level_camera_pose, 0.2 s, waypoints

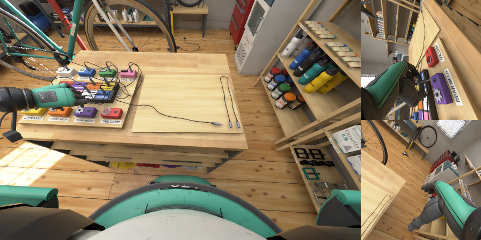R 327 42 434, 0 100 0, 5 0 100, 96, tips 15 -12 123, 21 106 124, 4 106 125, -13 107 122, -28 104 102. L -398 383 309, -5 82 57, -97 8 -21, 1, tips 18 -35 106, 19 -56 108, 7 -45 62, -10 -43 56, -22 -42 51. Base. Head 3 53. Camera 468, 0 86 51, 100 1 0
R582511359500600500505500600096t500500500i500500500m500500500r500500500l500500500 L401596327495582557403508479001t500500500i500500500m500500500r500500500l500500500 B500500500 E500500

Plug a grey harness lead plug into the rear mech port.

R582510358500600500505500600096 L401596327494583556403507479000t500493497i501506496r500501499
